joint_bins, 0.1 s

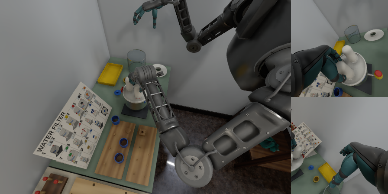R joints 20 17 5 131 33 -99 -3, 508 -244 1253, 24 9 -97, 91 33 25, 96, tips 15 -12 123, 21 106 124, 4 106 125, -13 107 122. L joints 41 39 -57 111 50 -63 9, 486 58 1056, -1 0 -100, -64 76 1, 51, tips 15 -14 124, 24 -80 126, 6 -80 126, -10 -40 66. Torso joints 531. Base. Camera 374 519 1638, 8 -56 -82, -98 -19 3

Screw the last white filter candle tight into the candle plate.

128 128 128 128 128 128 128 255 128 128 128 128 128 128 128 128 128 128 128 128 123 119 128 132 97 106 169 134 128 127 128 128 128 128 128 128 128 128 128 128 128 128 128 128
